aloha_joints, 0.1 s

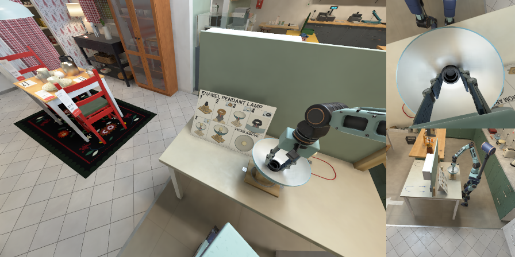R joints 36 38 73 115 -42 60 -142, 423 153 157, 0 2 -100, -33 94 2, 50. Torso joints 394. Base. Head 48 47. Camera -27 194 670, 46 51 -73, 74 -67 0
[0.620, 0.659, 1.274, 2.004, -0.725, 1.042, -2.479, 0.36, 0.394, 0.000, 0.000, 0.000, 0.837, 0.821]

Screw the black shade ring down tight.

[0.602, 0.633, 1.248, 2.006, -0.698, 1.022, -2.377, 0.28, 0.394, 0.000, 0.000, 0.000, 0.835, 0.821]
